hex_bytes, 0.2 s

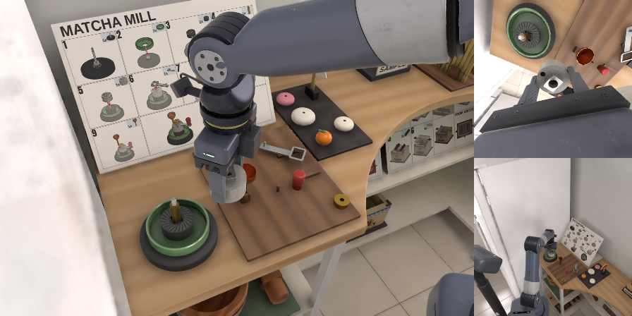R -8 446 394, 1 100 1, 39 -1 92, 57. Camera 596, 1 71 70, 100 -1 0

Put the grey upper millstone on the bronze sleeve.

A256FC7187F97F06A5943
